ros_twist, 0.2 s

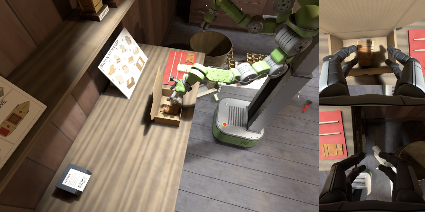R 539 -246 151, 34 0 -94, 0 -100 0, 32, tips 18 -24 146, 18 24 147, -18 24 146, -18 -24 147. L 612 437 129, 48 -1 -88, -2 -100 0, 71, tips 19 43 147, 18 -43 146, -18 -44 147, -18 43 147. Base. Camera 486 1098 996, 17 -54 -83, -96 -27 -3

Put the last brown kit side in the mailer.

right_twist: {linear: {x: 0.000, y: 0.000, z: 0.000}, angular: {x: 0.00, y: 0.00, z: 0.00}}
right_gripper: {position: 0.032}
right_thumb: {thumb_x: 0.000, thumb_y: 0.000, thumb_z: 0.000}
right_index: {index_x: 0.000, index_y: 0.000, index_z: 0.000}
right_middle: {middle_x: 0.000, middle_y: 0.000, middle_z: 0.000}
right_ring: {ring_x: 0.000, ring_y: 0.000, ring_z: 0.000}
left_twist: {linear: {x: -0.077, y: -0.233, z: 0.016}, angular: {x: -0.02, y: 0.00, z: -0.03}}
left_gripper: {position: 0.071}
left_thumb: {thumb_x: 0.000, thumb_y: 0.000, thumb_z: 0.000}
left_index: {index_x: 0.000, index_y: 0.000, index_z: 0.000}
left_middle: {middle_x: 0.000, middle_y: 0.000, middle_z: 0.000}
left_ring: {ring_x: 0.000, ring_y: 0.000, ring_z: 0.000}
cmd_vel: {linear: {x: 0.000, y: 0.000}, angular: {z: 0.00}}
